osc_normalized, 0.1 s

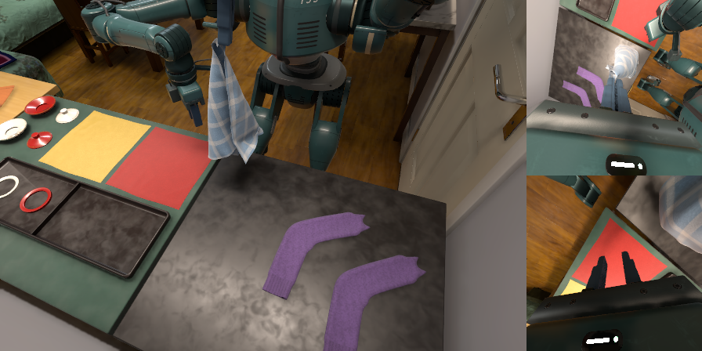R 350 -175 893, 1 0 -100, 64 77 0, 28. L 402 -13 1165, 24 -9 -97, -96 -18 -22, 2. Base. Camera 833 240 1414, -55 -26 -79, -36 93 -5

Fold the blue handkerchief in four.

[0.000, 0.000, 0.000, 0.000, 0.000, 0.000, 0.50, 0.003, -0.012, 0.000, -0.028, 0.006, 0.095, 0.92, 0.000, 0.000, 0.000]
